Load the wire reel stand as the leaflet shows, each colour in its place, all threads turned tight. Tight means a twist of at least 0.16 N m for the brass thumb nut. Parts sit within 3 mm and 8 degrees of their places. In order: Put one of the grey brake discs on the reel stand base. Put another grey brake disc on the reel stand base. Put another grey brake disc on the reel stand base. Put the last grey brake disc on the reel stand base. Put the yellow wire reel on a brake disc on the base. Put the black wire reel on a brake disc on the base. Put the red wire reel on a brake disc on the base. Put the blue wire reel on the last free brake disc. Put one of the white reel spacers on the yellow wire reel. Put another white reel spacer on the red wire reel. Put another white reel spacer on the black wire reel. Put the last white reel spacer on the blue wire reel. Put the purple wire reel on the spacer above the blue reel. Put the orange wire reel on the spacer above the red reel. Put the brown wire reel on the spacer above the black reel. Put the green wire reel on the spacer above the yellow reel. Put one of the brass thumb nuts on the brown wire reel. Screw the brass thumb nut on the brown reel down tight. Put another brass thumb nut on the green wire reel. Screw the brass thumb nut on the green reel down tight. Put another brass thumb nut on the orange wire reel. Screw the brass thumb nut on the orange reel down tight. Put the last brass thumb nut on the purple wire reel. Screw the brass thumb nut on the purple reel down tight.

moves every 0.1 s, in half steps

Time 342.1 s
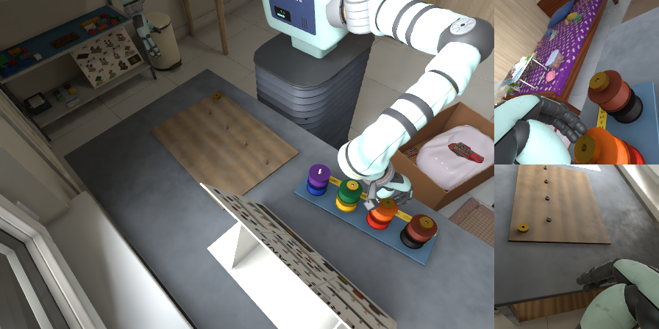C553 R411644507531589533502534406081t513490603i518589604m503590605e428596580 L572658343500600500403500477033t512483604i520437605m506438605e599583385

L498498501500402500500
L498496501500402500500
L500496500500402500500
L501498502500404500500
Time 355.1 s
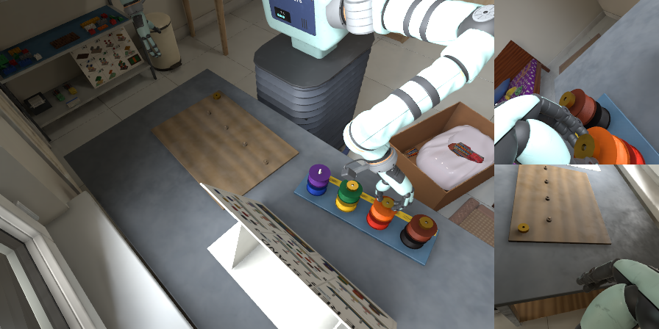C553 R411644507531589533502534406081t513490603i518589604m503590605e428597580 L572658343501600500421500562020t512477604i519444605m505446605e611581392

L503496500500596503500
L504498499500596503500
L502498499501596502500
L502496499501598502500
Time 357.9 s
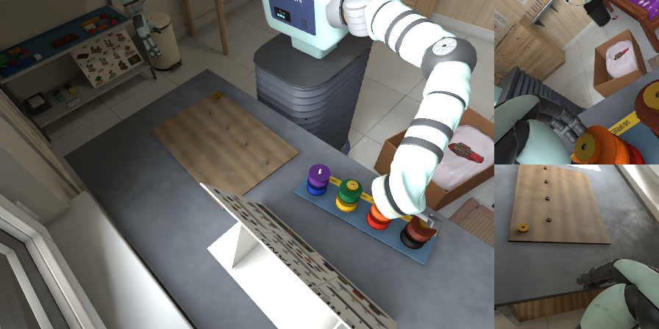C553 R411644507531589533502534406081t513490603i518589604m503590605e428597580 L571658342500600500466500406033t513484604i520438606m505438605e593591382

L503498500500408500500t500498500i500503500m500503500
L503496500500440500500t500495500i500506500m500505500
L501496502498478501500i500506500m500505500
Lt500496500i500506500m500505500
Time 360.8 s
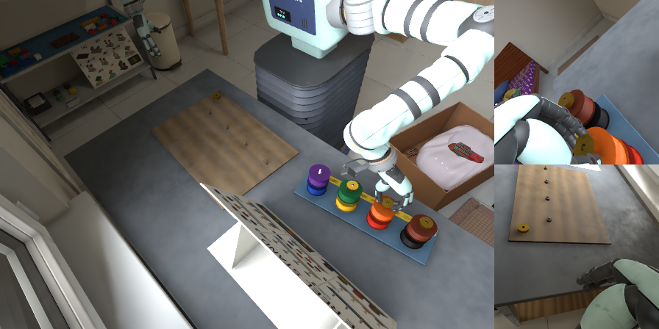C553 R411644507531589533502534406081t513490603i518589604m503590605e428597580 L572658342500600499419500558018t517477604i519445605m505447605e610582391

L500496500501534502500
L500496500501536502500
L501496502500536500500t493477491i499514496
L501496502500536500500
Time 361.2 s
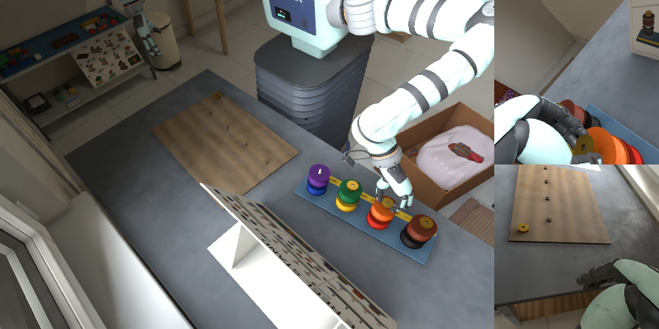C553 R411644507531589533502534406081t513490603i518589604m503590605e428597579 L572658342500600500437500577019t518477604i519444606m505447604e615581394

L500496500500536500500t491477491
L499498498498536501500
L499498498498536501500i499516495m500507497
L499496498500536500500
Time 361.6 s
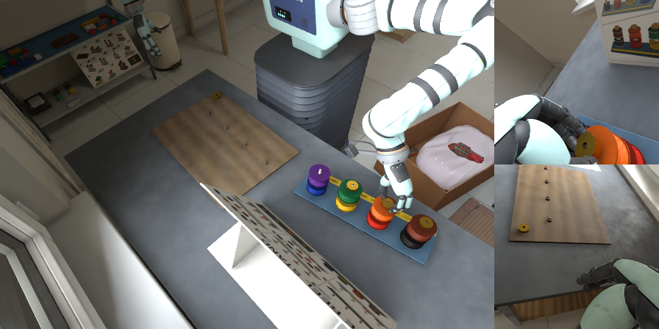C553 R411644507531589533502534406081t513490603i518589604m503590605e428597579 L573658343500600500459500591017t513476604i520444606m504449604e620580398

L498496497500536500500
L496496498501536502500
L496496498501536502500m501504498
L494496499498538501500
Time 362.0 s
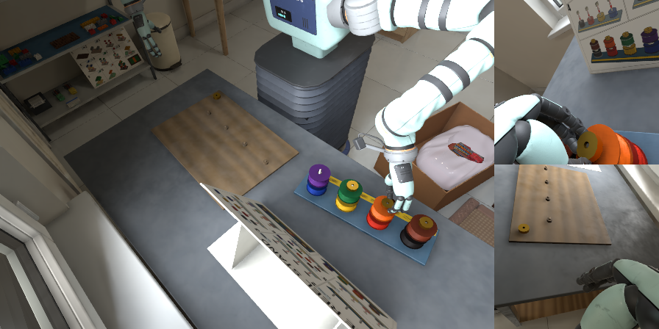C553 R412644507530589533502534406081t513490603i518589604m503590605e428597579 L574658342500600500484500599012t506473602i520444606m505452603e623578402

L493496500498536501500t503490497i499509498m500501500e516504515
L491496502500532500500t505503502i500500501m499498501
L491494504500528500500t506509503i500497500m500497501
L492496503501526502500t506508502i500497500m500496501
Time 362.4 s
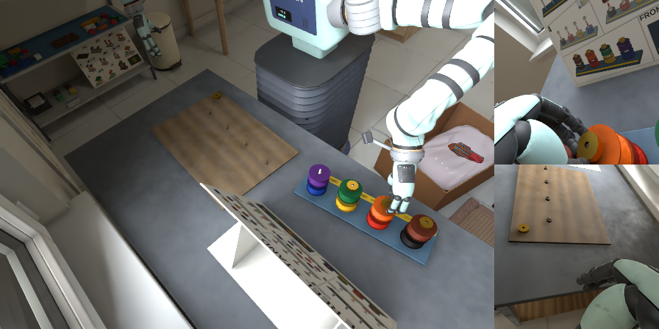C553 R411644507531589533502534406081t513490603i518589604m503590605e428597579 L574658342501600500507500600014t506474603i520442606m504452603e627579405

L494496502501522502500t505506501i500497499m500495501
Lt503504500i500497500m500494501
Lt503509501i500494500m501485502
Li500494500m501481503
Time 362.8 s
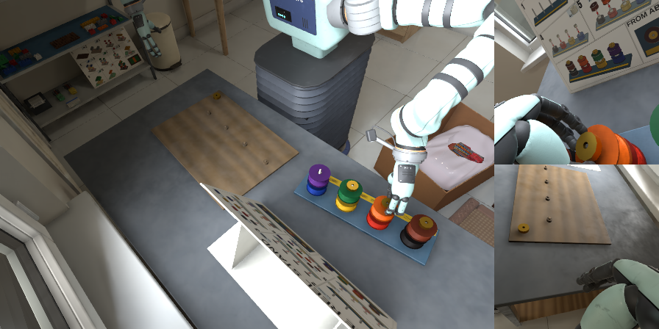C553 R411644507531589533502534406081t513490603i518589604m503590605e428597579 L573658342500600500515500599029t510482604i520437606m504443604e627578407

L496496501500500500500t502507501m502482502
Lt502503501m501494501
Li500500499m501501500
Lm500503500
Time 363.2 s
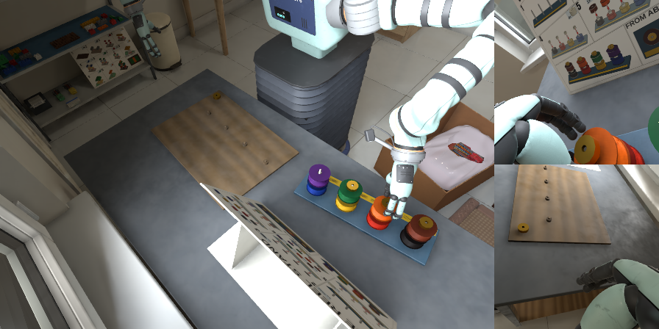C553 R411644507531589533502534406081t513490603i518589604m503590605e428597580 L572658342500600500515500599039t512486605i520435605m506434605e627578406

hold
hold
hold
L500474503500504500500
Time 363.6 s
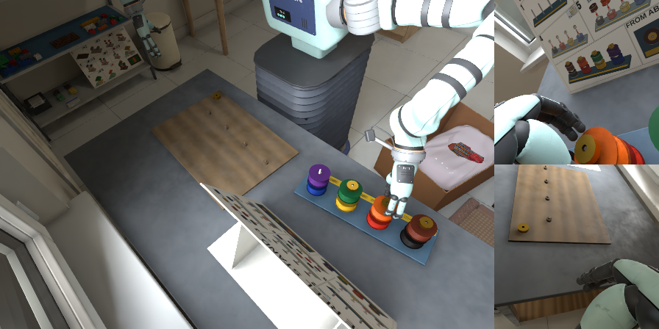C553 R411644507531589533502534406081t513490603i518589604m503590605e428597580 L572657342500600500515500599039t512486605i520435605m505435605e627578406

L495452504500506500500
L468452504500506500500
L434464504500508500500
L410486510500510500500
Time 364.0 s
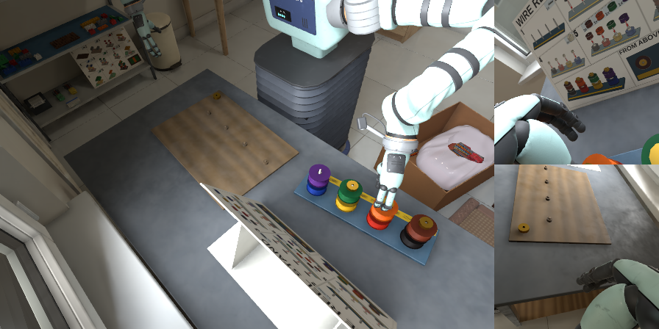C553 R411644507531589533502534406081t513490603i518589604m503590605e428597580 L562649343500600500521500598039t512486605i520435605m505435605e626578406

L400504512500510500500
L399510518498510501500
L401510524498510501500
L401508531501510502500
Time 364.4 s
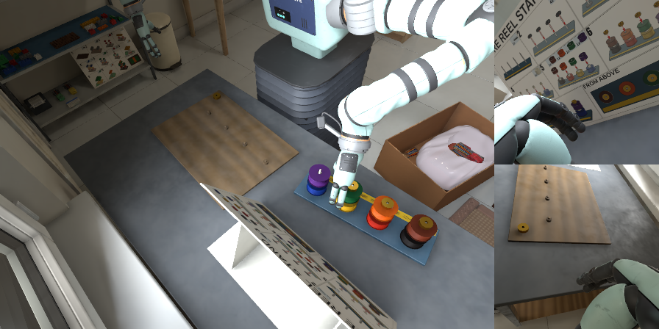C553 R411644507531589533502534406081t513490603i518589604m503590605e428597579 L539652347500600500528500596039t512486605i520435605m505435605e614580394

L403508537501510502500e429504455
L405508540498510501500
L406506545498510501500
L408508551500508500500
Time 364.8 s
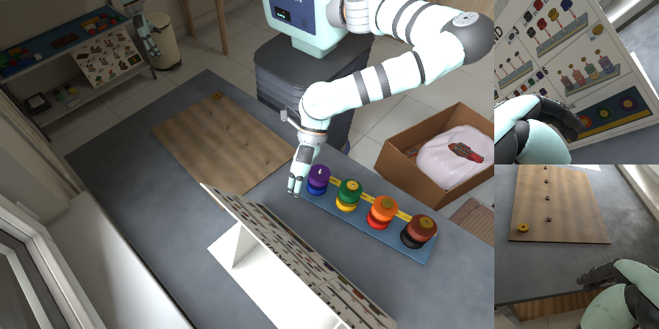C553 R411644507531589533502534406081t513490603i518589604m503590605e428597580 L518654357500600500535500594039t512486605i520435605m505435605e598581385

L412506556500508500500
L417504559501510502500
L418506564501510502500
L421506568498510501500
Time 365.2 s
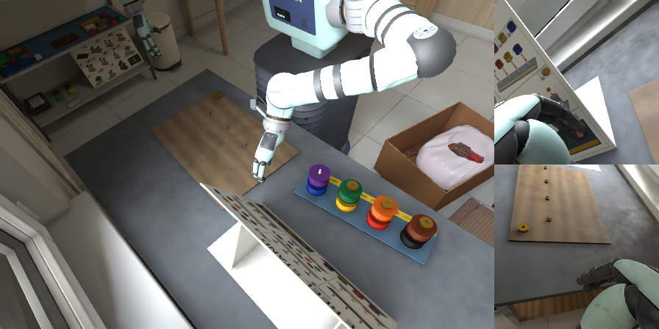C553 R411644507531589533502534406081t513490603i518589604m503590605e428597580 L499656371500600500541500591039t512486605i520435605m505435605e580584380

L426506572500510500500e412504496
L430506577501510502500
L434506579501510502500
L438506581500510500500
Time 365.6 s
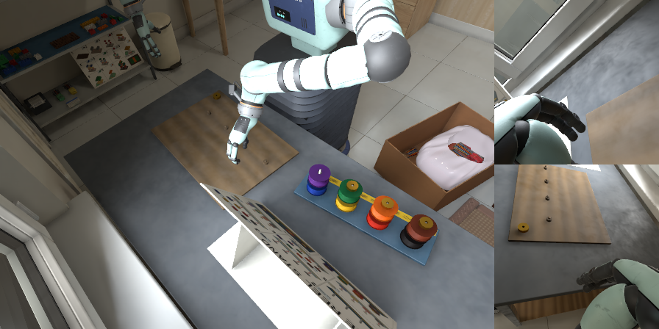C553 R411644507531589533502534406081t513490603i518589604m503590605e428597580 L483658388500600500548500588039t512486605i520435605m505435605e561585381

L440504584500510500500
L447506589501510502500
L451506591501510502500
L455506593501510502500
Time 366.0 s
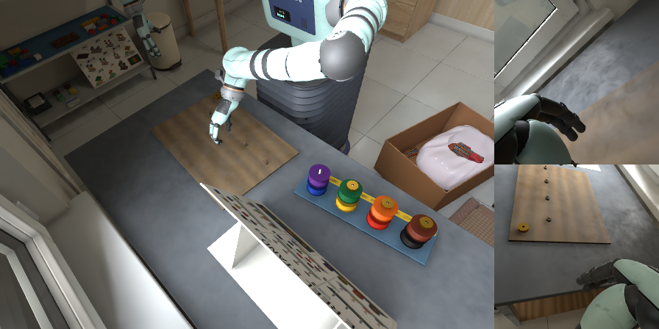C553 R411644507531589533502534406081t513490603i518589604m503590605e428596580 L471660408500600500554500584039t512486605i520435605m505435605e542586386

L462506596501508502500
L466506598500508500500e420494550
L471508599500510500500e419480562
L477508599501510502500e428486564
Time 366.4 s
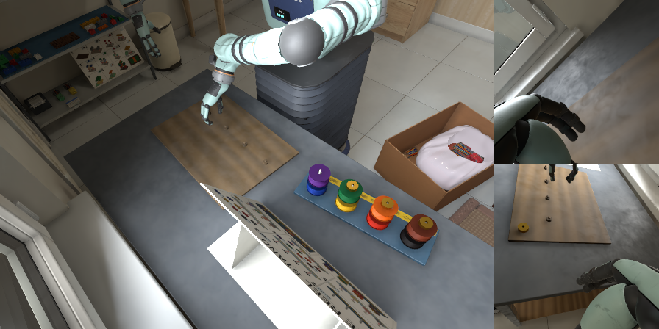C553 R411644507531589533502534406081t513490603i518589604m503590605e428596580 L463662430500600500560500580039t512486605i520435605m505435605e524585398

L481508602501510502500
L486510602500510500500e438502568
L491508602500510500500e443496575
L497510604501510502500
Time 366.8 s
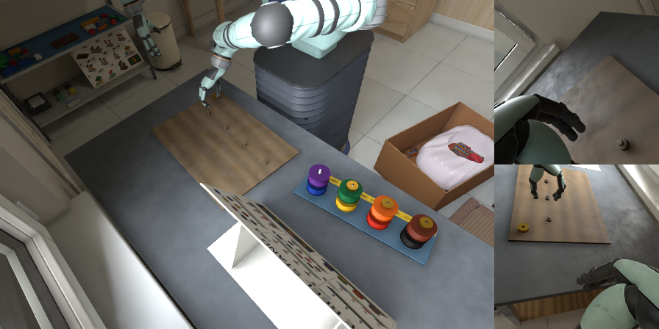C553 R411644507531589533502534406081t513490603i518589604m503590605e428596580 L460665453500600499566500575039t512486605i520435605m505435605e510584414

L501512602501510502500
L503516585502510499500
L506520565502508499500
L505520541501508502500
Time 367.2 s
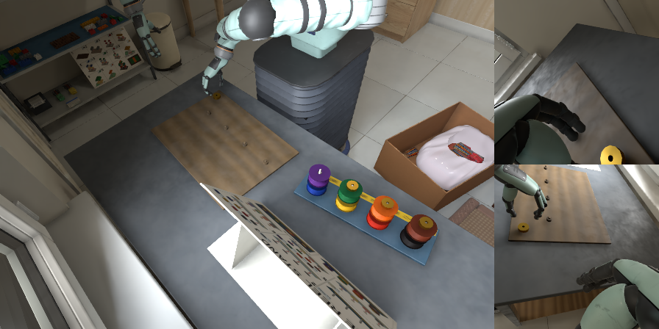C553 R411644507531589533502534406081t513490603i518589604m503590605e428597580 L461670471501600500571500571039t512486605i520435605m505435605e502587427

L504518519
L505510506
L504500502500502500500
hold
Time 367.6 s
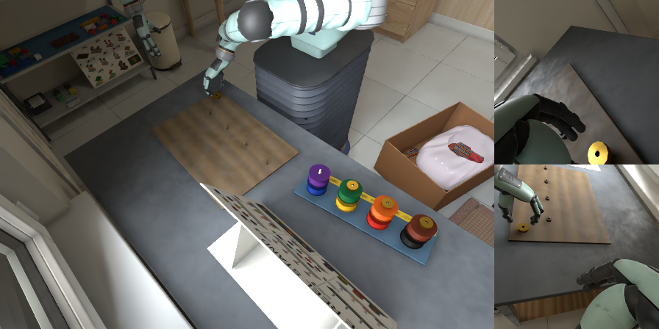C553 R411644507531589533502534406081t513490603i518589604m503590605e428597580 L461672472500600499572500569039t512486605i520435605m505435605e501589430

hold
hold
hold
L503498498
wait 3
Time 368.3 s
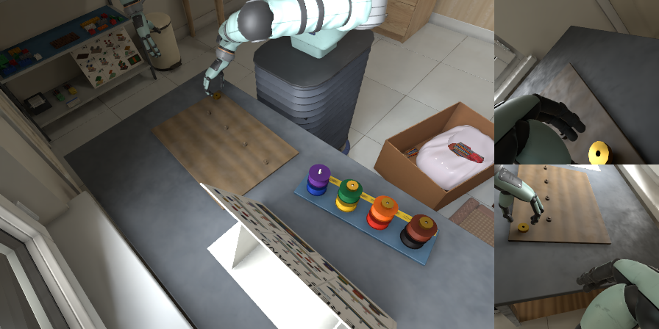C553 R411644507531589533502534406081t513490603i518589604m503590605e428597580 L461672472500600500572500569039t512486605i520435605m505435605e501589429

L502512499
L500526497
L502526499
L502520499
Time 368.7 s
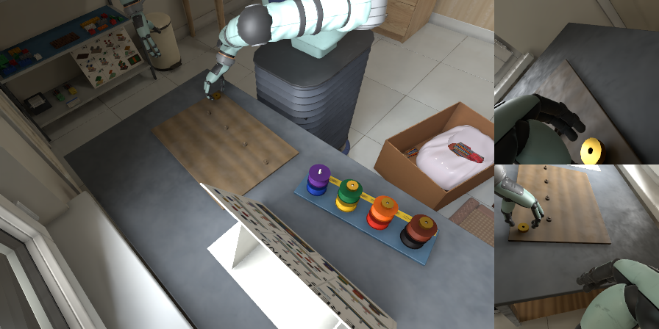C553 R411644507531589533502534406081t513490603i518589604m503590605e428597580 L461677472500600500572500569039t512486605i520435605m505435605e501592430

L504512499
L504506499
L503502500
hold
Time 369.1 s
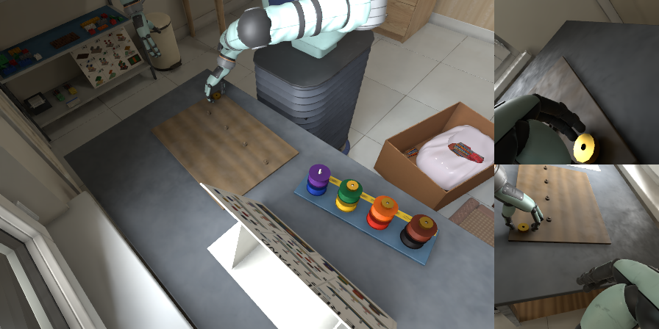C553 R411644507531589533502534406081t513490603i518589604m503590605e428597580 L461679472500600500572500569039t512486605i520435605m505435605e501594430

hold
Lt500497500i500502501m500503500
Lt500491500i500508501m500509500
Lt500497499i500504500m500504500
Lt500493499i500503499m500503499
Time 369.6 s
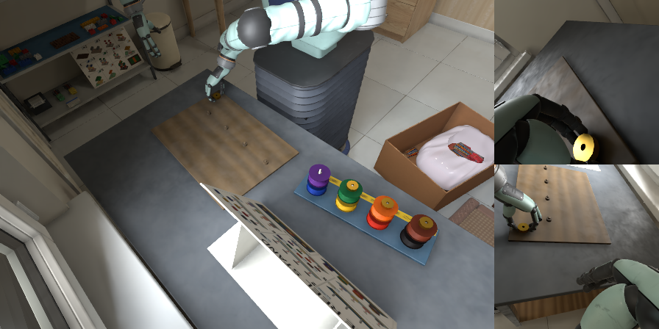C553 R411644507531589533502534406081t513490603i518589604m503590605e428597580 L461679472500600500572500569028t513481604i520440606m505440605e501594430

Lt500498500i500504500m500502500
Lt500497500i500505500m500505500
Lt500497500
Lt500498500i500501500m500500499
Lt501493498i499502499m500501499
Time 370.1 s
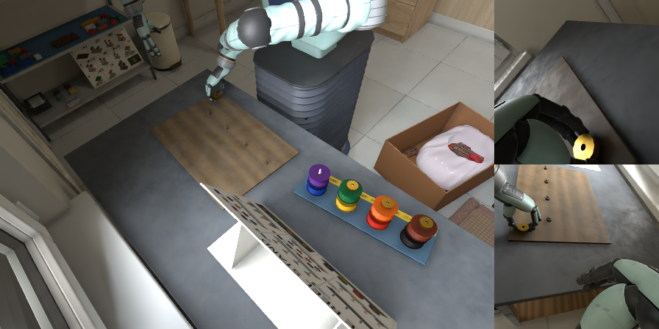C553 R411644507531589533502534406081t513490603i518589604m503590605e428597580 L461679472500600500572500569023t513479605i520443606m505444605e501594430

Lt501490498i499504499m500502499
Lm500503499
Li499506499m500504499
hold
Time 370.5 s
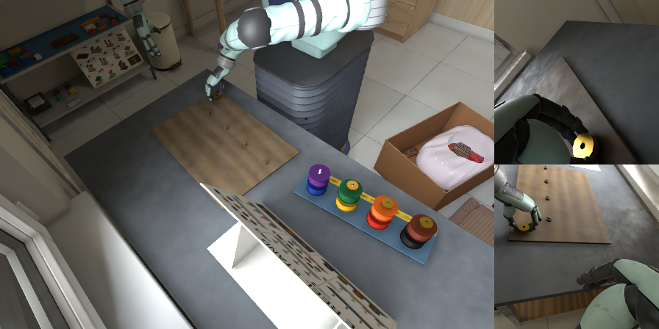C553 R411644507531589533502534406081t513490603i518589604m503590605e428597580 L461679472500600500572500569021t513477604i520442606m505443605e501594430

Lm500504499
hold
L503494498
L504478489501498502500
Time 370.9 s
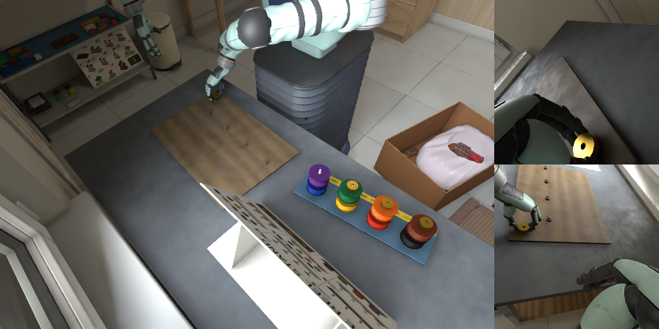C553 R411644507531589533502534406081t513490603i518589604m503590605e428597580 L461679471500600500572500569021t513477604i520443606m505444605e501594430

L507460475501496502500
L510458443500494500500e525474449
L514466412499494498500t500490497i500506498e535466437
L520472400500494500500t500489497i500507498m500504499e542454436
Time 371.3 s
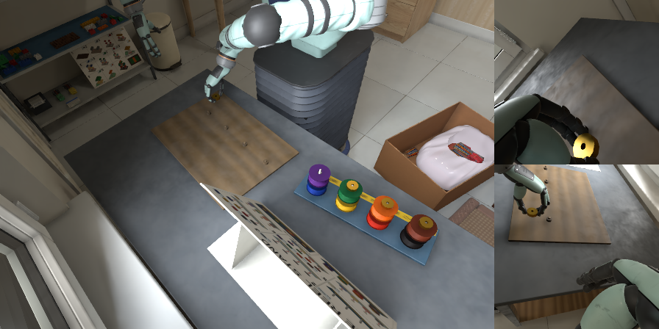C553 R411644507531589533502534406081t513490603i518589604m503590605e428597580 L463671459500600500570500572021t513477604i520443606m505444605e506587420

L525472399500494500500t501488496m500505498
L528474400499494498500t501487496i499508498
L532476402499494498500
L537478403500494500500
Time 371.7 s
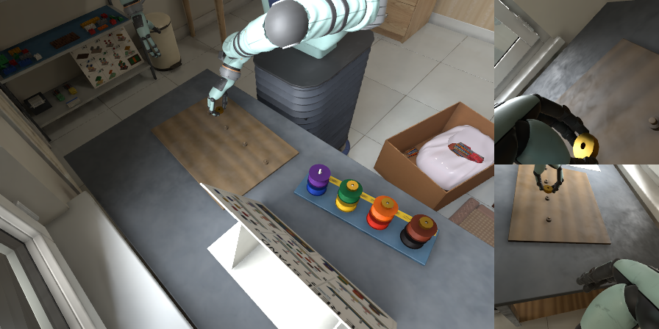C553 R411644507531589533502534406081t513490603i518589604m503590605e428597580 L468666437500600500566500575020t512477604i521443605m506444605e519579405

L543478403500494500500
L548480407499494498500
L550480410499494498500
L554480412500494500500
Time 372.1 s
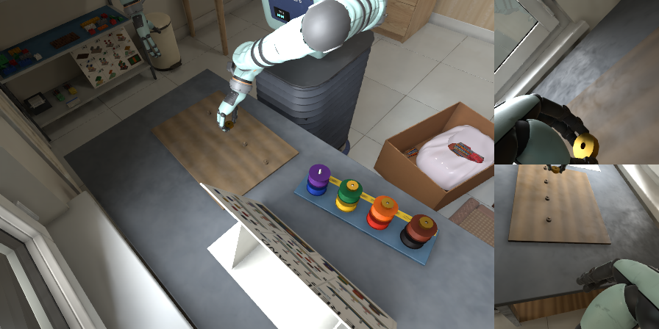C553 R411644507531589533502534406081t513490603i518589604m503590605e428597580 L478662415500600500563500578020t512476604i521443605m506444605e537574392

L560480413500494500500
L565480417499494498500
L569480422499494498500e603500474
L574480425498492501500
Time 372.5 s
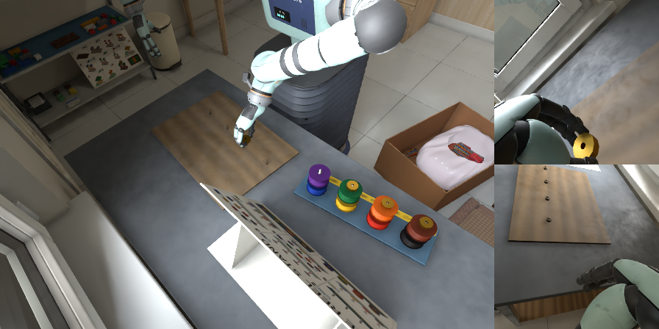C553 R411644507531589533502534406081t513490603i518589604m503590605e428596580 L491658397500600501560500580020t512476604i521443605m506444605e559572384

L579482429498492501500t502488497
L583482434499494498500
L586480438499494498500
L589478446500494500500
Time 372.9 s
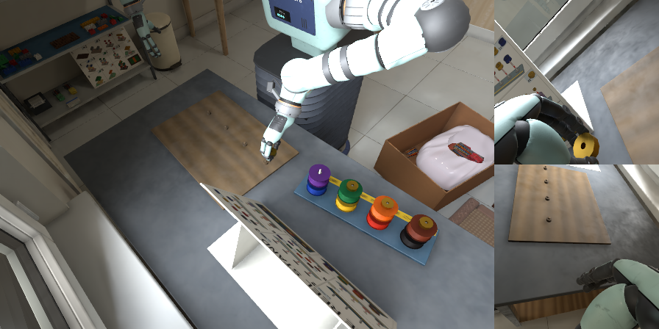C553 R411644507531589533502534406081t513490603i518589604m503590605e428597580 L509655381499600500556500583020t513477604i521443605m506444604e585572384

L591478452500494500500
L593480458499494498500
L593482464499494498500
L578492474502494499500
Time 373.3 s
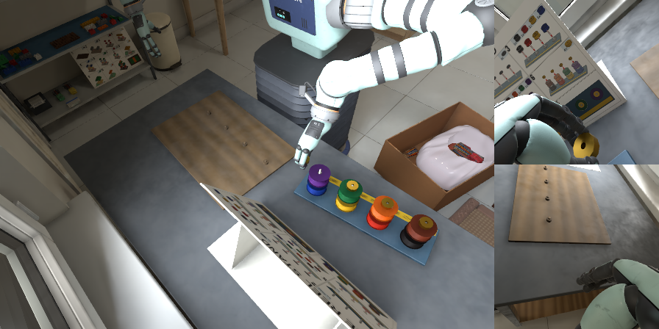C553 R411644507531589533502534406081t513490603i518589604m503590605e428597580 L530651371499600500552501585020t513477604i521443605m506444604e611577393

L558506484502494499500
L531512492499494498500
L512512496t502490498i498507499m499504499
L503508500499498498500t502491498i499506499m499503499
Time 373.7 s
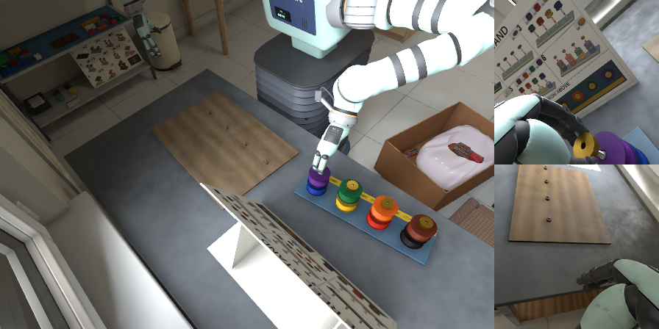C553 R411644507531589533502534406081t513490603i518589604m503590605e428597580 L538653369500600500549500587020t513477604i520443605m505444604e618580397

Lt501492498
hold
hold
hold
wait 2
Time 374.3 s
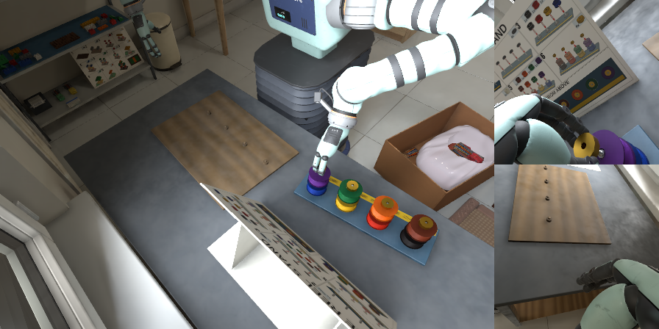C553 R411644507531589533502534406081t513490603i518589604m503590605e428597580 L538654369500600500548500587021t513477604i521443606m505445604e617579397

L501496502
hold
L501496502
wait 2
L501500502
L501502502
L501504502
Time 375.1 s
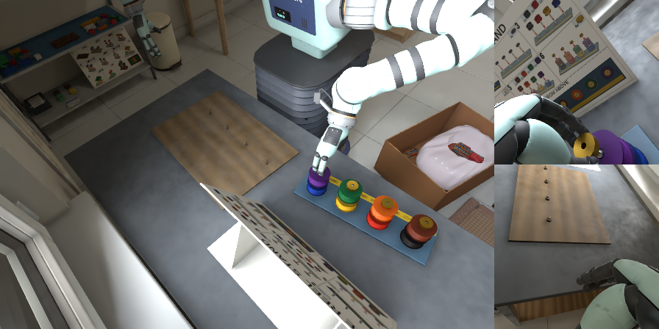C553 R411644507531589533502534406081t513490603i518589604m503590605e428597580 L537654369500600500548500587021t513477604i521443606m505445604e617579396

L501506502t499491498m501502499
L501506502
L501506502
L503506500
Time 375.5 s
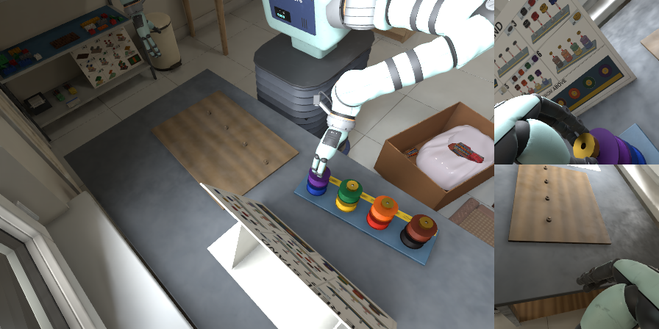C553 R411644507531589533502534406081t513490603i518589604m503590605e428597580 L537656369500600500548500587021t512477604i521443606m506444604e616579396

L503506500
hold
hold
L501500502501534502500t502489497i498507498m499504499
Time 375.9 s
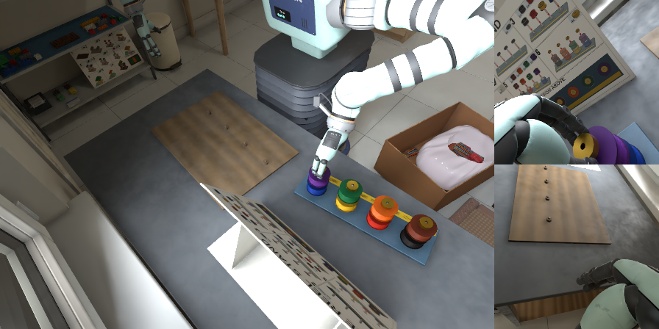C553 R411644507531589533502534406081t513490603i518589604m503590605e428597580 L537657369500600500548500587021t512477604i521443606m506444604e616579395

L500500500500566500500t502492498i499506498m500503499
L503500500500576500500t503491498i499506498
L502500499500574500500t502493499i499505499
L500498500501546502500t500498500i500502500m500501500
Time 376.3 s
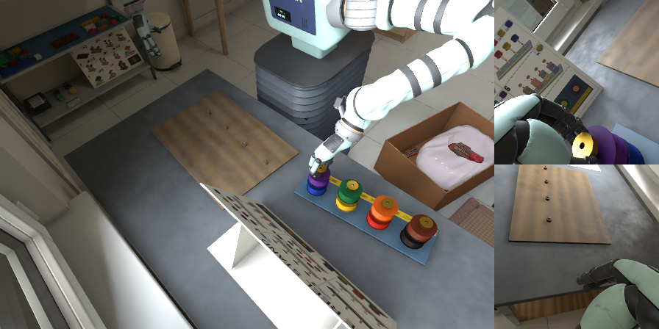C553 R411644507531589533502534406081t513490603i518589604m503590605e428597580 L537657368501600500586499551020t513477604i520443605m506444604e621581399

L500498500501510502500t499500500i500500501m500499500
L502500503500466500500t498501499i500499500m500498500
L502500503500432500500t499501499i500498499m500497500
L501496502500412500500t500502500i500498499m500497500
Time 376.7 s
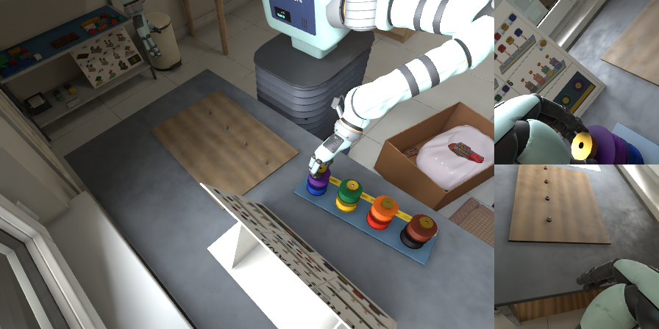C553 R411644507531589533502534406081t513490603i518589604m503590605e428597580 L537658369500600501574499567024t511479604i520441606m506442604e620580398

L501494502498402501500t500505500i500495500m499496500
L500494503497398500500t501504500m500496500
L500496503499396498500t501503500i500498500m500498501
L500498503499396498500
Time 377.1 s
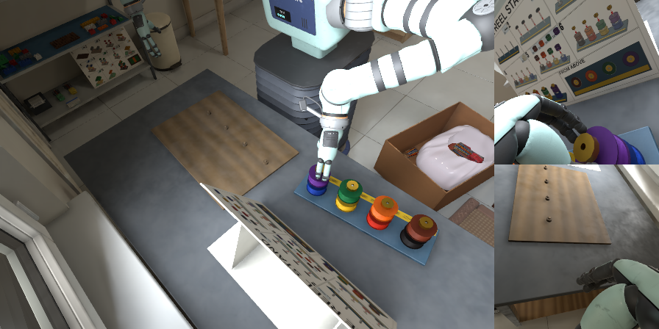C553 R411644507531589533502534406081t513490603i518589604m503590605e428597579 L537657369499600501507499600033t512483604i520437606m505438605e606578390

L501498504499398498500
L501496504499398498500
L501496504499396498500
L500496503499396498500
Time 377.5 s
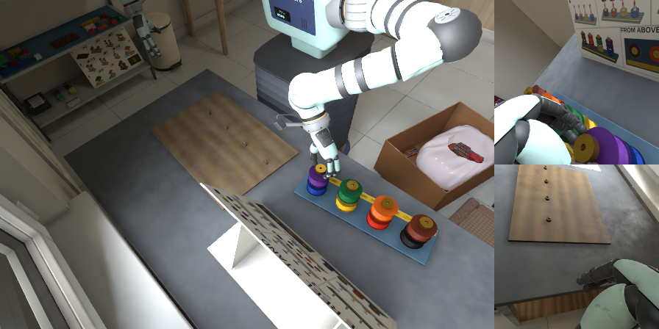C553 R411644507531589533502534406081t513490603i518589604m503590605e428597580 L537657369499600500434500575033t513483604i520438605m505438605e588578383

L500498503502398499500
L500498503502398499500
L500496503500398500500
L500496503500400500500
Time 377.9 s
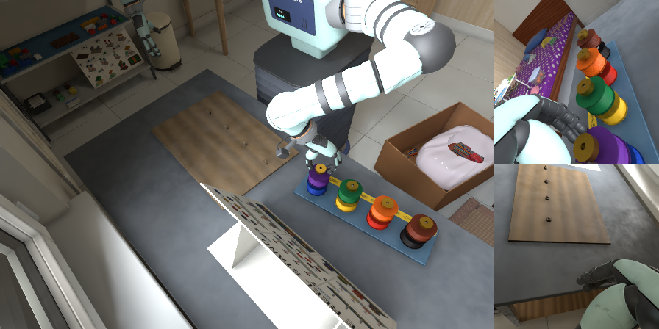C553 R411644507531589533502534406081t513490603i518589604m503590605e428597580 L537657369500600500400500505033t513483604i520438605m505438605e579582381

L501498502500400500500
L502498499500400500500
L502498499501400502500
L502498499501400502500
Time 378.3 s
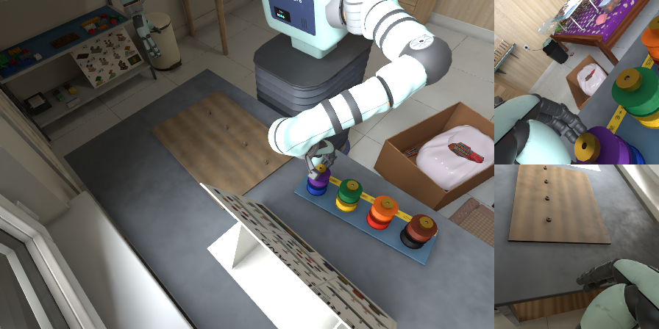C553 R411644507531589533502534406081t513490603i518589604m503590605e428596580 L536657369500600500425500433033t513483604i520438605m505438605e581589380

L502498499501400502500
L503498500500400500500
L503498500500400500500m500501500e553510511
L502496499500426503500t500495500i500505500m500505500
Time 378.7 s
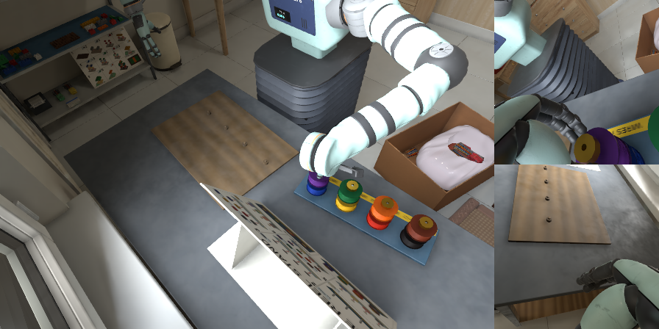C553 R411644507531589533502534406081t513490603i518589604m503590605e428597580 L536657369501600500494500400033t513483604i520438605m505438605e591593381

L503496500500466503500m500505500
Li500505500m500505500
Lt500497500i500505500m500504500
Li499501500m500501500
